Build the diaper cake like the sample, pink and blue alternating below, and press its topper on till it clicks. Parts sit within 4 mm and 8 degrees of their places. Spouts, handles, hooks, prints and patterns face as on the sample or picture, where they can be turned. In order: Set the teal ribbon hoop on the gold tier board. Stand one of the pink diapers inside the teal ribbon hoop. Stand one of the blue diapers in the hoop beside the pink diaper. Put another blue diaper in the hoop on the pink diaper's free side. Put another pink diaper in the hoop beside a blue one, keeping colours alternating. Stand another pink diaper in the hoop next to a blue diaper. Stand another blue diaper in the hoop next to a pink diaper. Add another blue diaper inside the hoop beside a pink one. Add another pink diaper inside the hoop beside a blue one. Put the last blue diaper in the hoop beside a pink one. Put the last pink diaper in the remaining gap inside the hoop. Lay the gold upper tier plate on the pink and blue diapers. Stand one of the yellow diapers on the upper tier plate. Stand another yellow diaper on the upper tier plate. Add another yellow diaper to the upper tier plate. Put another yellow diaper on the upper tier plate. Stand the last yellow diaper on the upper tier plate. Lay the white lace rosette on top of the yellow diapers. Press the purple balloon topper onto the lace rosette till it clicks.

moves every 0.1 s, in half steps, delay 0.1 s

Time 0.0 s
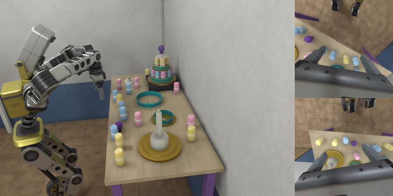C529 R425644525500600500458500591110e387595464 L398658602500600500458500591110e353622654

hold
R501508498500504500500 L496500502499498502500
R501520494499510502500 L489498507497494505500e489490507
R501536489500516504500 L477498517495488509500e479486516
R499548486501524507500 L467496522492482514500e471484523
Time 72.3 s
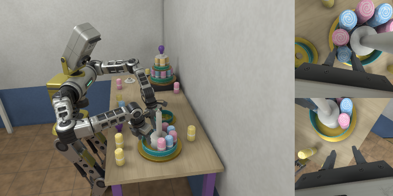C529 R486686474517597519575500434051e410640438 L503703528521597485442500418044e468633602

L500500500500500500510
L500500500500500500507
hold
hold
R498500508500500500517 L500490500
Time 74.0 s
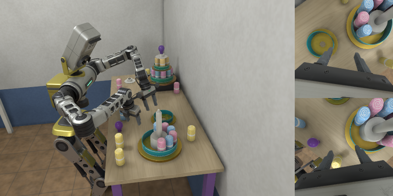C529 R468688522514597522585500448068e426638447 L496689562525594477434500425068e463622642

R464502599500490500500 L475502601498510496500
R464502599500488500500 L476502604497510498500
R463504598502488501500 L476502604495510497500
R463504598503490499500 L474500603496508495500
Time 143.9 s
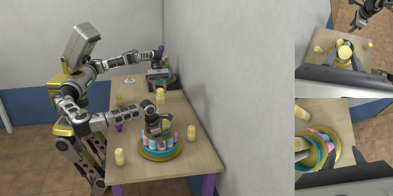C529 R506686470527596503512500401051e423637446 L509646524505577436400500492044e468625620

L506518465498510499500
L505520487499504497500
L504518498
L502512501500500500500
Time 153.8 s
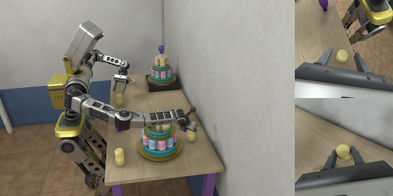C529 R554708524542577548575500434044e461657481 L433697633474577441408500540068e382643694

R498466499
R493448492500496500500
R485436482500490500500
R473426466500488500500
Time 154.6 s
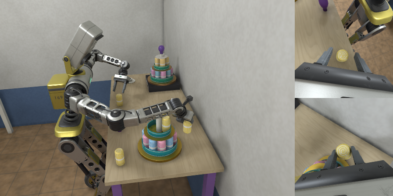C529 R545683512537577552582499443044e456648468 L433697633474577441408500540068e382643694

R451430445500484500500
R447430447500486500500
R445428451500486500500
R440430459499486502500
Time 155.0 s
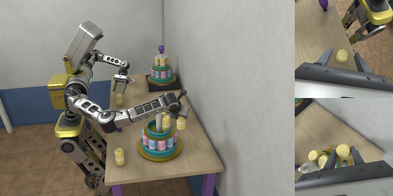C529 R533667500531577556588500452044e448643458 L433697633474577441408500540068e382643694

R436430471501486503500
R430432490500484500500
R424438508500486500500e461482471
R429454520500488500500e470484476
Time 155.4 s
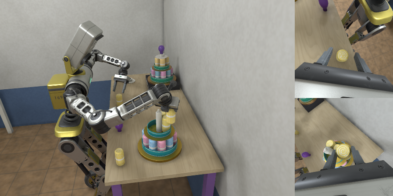C529 R518652496524577559593499463044e441638451 L433697633474577441408500540068e382643694

R441470524502490501500e471494481
R460494518501492503500
R478512510
R492518507500498500500
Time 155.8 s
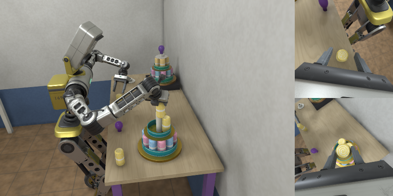C529 R507647500520577561595500469044e434636447 L433697633474577441408500540068e382643694

R499520502
R500512500
R500504500
hold
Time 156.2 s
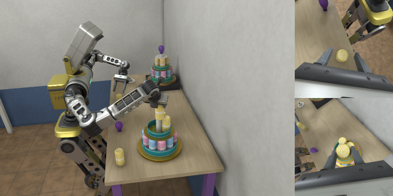C529 R506650500520577561595500469044e433638446 L433697633474577441408500540068e382643694

hold
R502510501
R503520502
R502526501
R500530500
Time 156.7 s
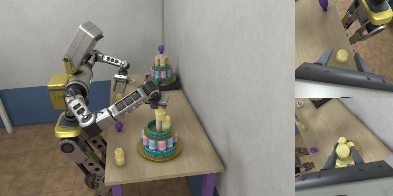C529 R507653501520577561595500469044e433638446 L433697633474577441408500540068e382643694

R500540500
R500550500
R500554500
R500554500
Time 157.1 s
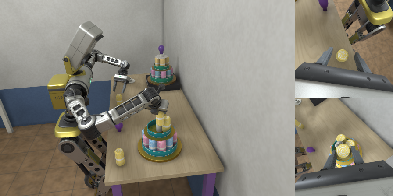C529 R507661501520577561595500469044e431641444 L433697633474577441408500540068e382643694

R500554500
R500552500
R500540500
R500528500
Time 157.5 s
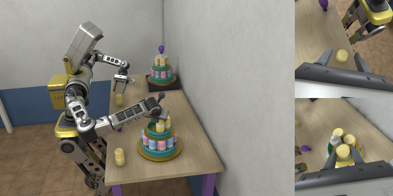C529 R507673501520577561595500469044e429644444 L433697633474577441408500540068e382643694

R500520500
R500514500
hold
hold
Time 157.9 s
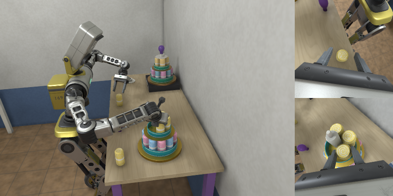C529 R507678501520577561595500469044e428645443 L433697633474577441408500540068e382643694

R500502500500500500510 L500512500
R500500500500500500507 L500524500
R500488500 L500532500
R500472500 L499536502
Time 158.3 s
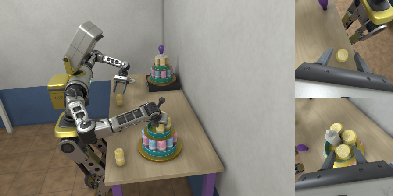C529 R507678501520577561595500469051e428645443 L433699633474577441408500540068e382644694

R500460500 L499532502
R500450500 L500524500
R500440500 L500518500
R500436500e511480504 L500514500500500500473
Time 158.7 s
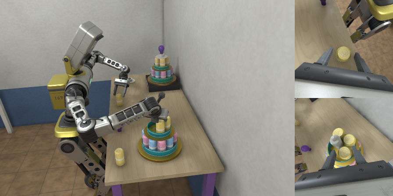C529 R507670501520577561595500469051e429643444 L432706633474577441408500540068e383645694

R500444500e510480506 L500508500
R500458500e510488506 L500500500
R500472500e510494506 L500488500
R500480500e507494504 L501474498
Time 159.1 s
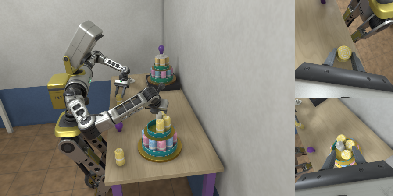C529 R507658501520577561595500469051e431640445 L432708633474576441408500540044e384645694

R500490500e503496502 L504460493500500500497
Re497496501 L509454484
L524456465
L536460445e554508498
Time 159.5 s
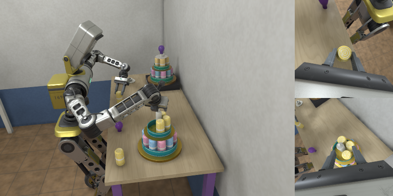C529 R507656501520577561595500469051e432639445 L433700632474577441408500540044e384644694

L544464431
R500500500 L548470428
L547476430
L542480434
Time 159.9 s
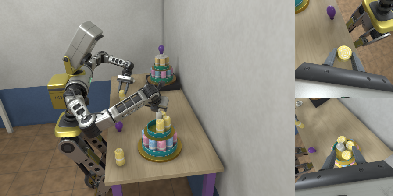C529 R507656501520577561595500469051e432639445 L442692618474577441408499540044e399647692

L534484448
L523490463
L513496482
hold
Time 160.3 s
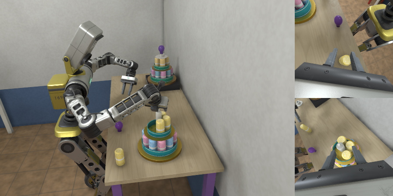C529 R507655501520577561595500469051e432639445 L450689606474576441408499540041e412649688

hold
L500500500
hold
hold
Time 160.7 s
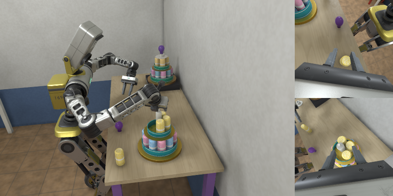C529 R507655501520577561595500469051e432639445 L451689605474576441408500540041e413649687

hold
L497500505500496500527
L493502508500488500500
L490504513500480500500
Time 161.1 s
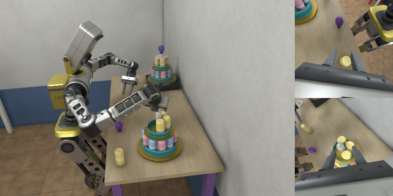C529 R507656501520577561595500469051e432639445 L450689606475576441408500539059e412649688

L488506521500476500500
L488512521500472500500
L490518517500470500500
L493524512500478500500
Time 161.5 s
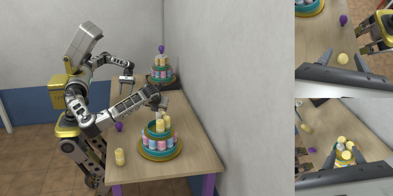C529 R507655501520577561595500469051e432639445 L448690609486576437402500522068e402647692

L497526505500486500500
L499524502
L500518500
L502510501
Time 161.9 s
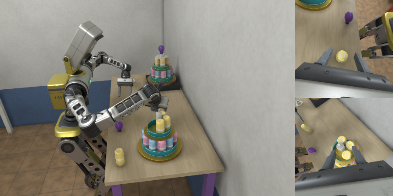C529 R507655501520577561595500469051e432639445 L447695611494576436400500510068e396647693

L500504500
hold
hold
hold
L500510500
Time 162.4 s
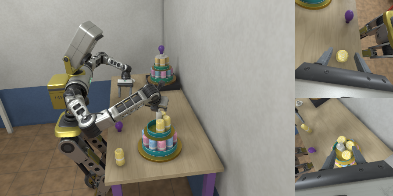C529 R507655501520577561595500469051e432639445 L447697611493576436400500510068e396648693

L499522502
L501532503501498498500
L501536503
L499532502
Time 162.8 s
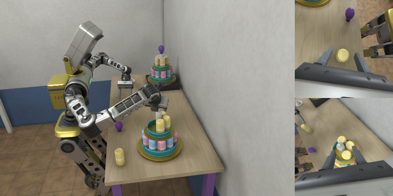C529 R507655501520577561595500469051e432639445 L447701611494577436400500509068e396649693

L499526502
L500518500
L500514500
L500508500
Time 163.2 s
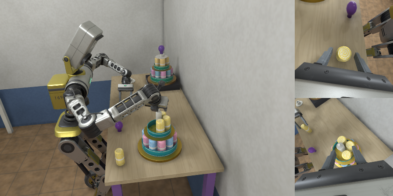C529 R507655501520577561595500469051e432639445 L447707611495577436400500509068e396650692

hold
L500500500
L500500500500500500473
hold
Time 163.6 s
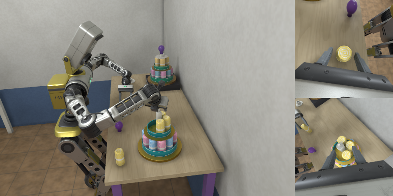C529 R507655501520577561595500469051e432639445 L447708611495577436400500509068e396651692

hold
hold
L500492500
L500478500
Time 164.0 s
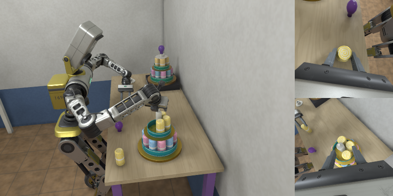C529 R507655501520577561595500469051e432639445 L447708611494577436400500509044e396651692

L504466498
L508456493
L526450483
L546452468
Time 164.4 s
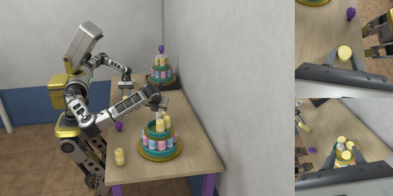C529 R507655501520577561595500469051e432639445 L448700610495577436400500509044e397649692

L558458459e572500479
L561464457e575498473
L557472461e566496473
L545480470e551500476
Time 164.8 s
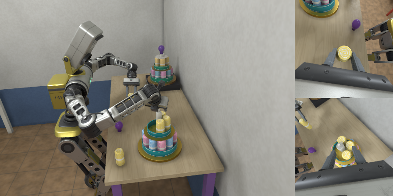C529 R507655501520577561595500469051e432639445 L461691602494577436400500509044e411649688

L531486478
L520490486
L511496493
hold
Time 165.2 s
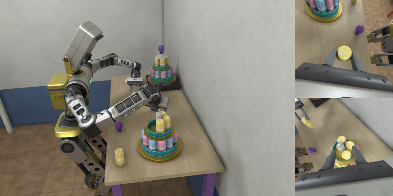C529 R507655501520577561595500469051e432639445 L467688597494577436400500509044e419649684

hold
L500500500
hold
B500500495
B500500482
B500500464
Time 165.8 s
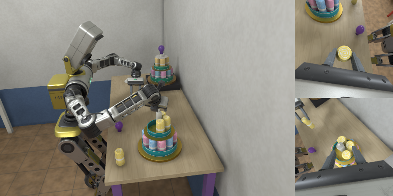C529 R506655500520577561595500469051e431639445 L468688597494577436400500510044e421649683

R499500497 B500500450
R498500496 L499500497 B500500443
B500500443
B500500450
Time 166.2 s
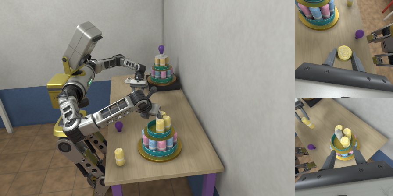C529 R496655482528577557590500456051e414639438 L471688584485577438403500523044e437649676

B500500465
R502500501 B500500484
R502500504 L501500503
R502500504
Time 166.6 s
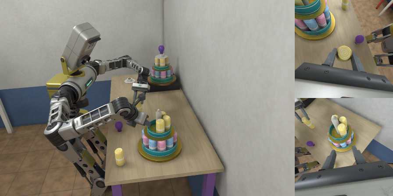C529 R486655469535577554584500446051e400639435 L473688573479577440406500534044e449649668

hold
hold
R500500500 L502494492500494500500
L508486482500488500500
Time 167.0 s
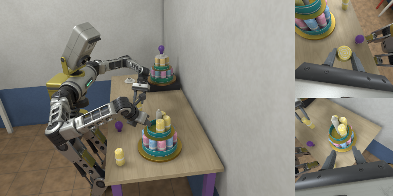C529 R487655470534577554584500446051e401639435 L473688573479577440406500534044e449649669

L515478469500480500500
L518470460500472500500
L519466454500466500500
L521464450498464499500
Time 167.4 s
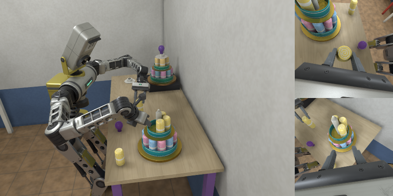C529 R487655470535577554584500446051e401639435 L476684567488577437402500519044e451647666

L523462451498462499500
L523462451500462500500
L523462451500462500500
L525462452500462500500
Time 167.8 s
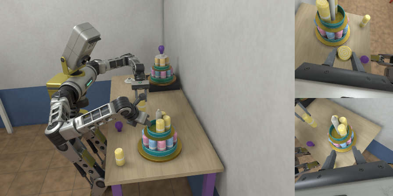C529 R487655470535577554584500446051e401639435 L481675556506577436400501491044e457642660

L525462452500462500500
L525462452499462502500
L522462453499462502500e523458444
L522462453500462500500
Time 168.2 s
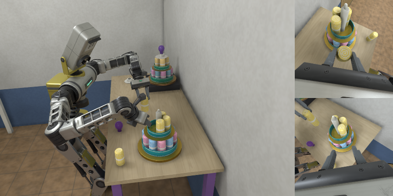C529 R487655470535577554584500446051e401639435 L486667545524577441407500463044e463635649

L521462455500462500500
L523462456498462499500
L523462456498462499500
L521464455500464500500
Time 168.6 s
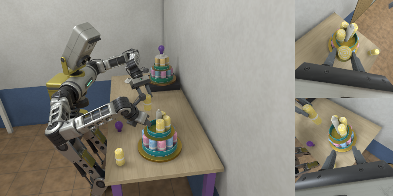C529 R487655470535577554584500446051e401639435 L491659535540577450421500438044e467626634

L521464455500464500500
L521464455500462500500
L521468455500464500500
L517476457500468500500
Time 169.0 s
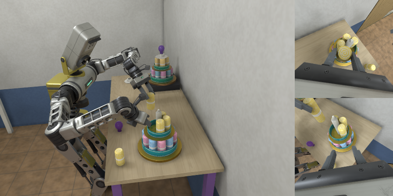C529 R487655470535577554584500446051e401639435 L496650525552577463442500419044e467618617

L514490467499474497500
L510504478499482497500
L505514491
L501518498
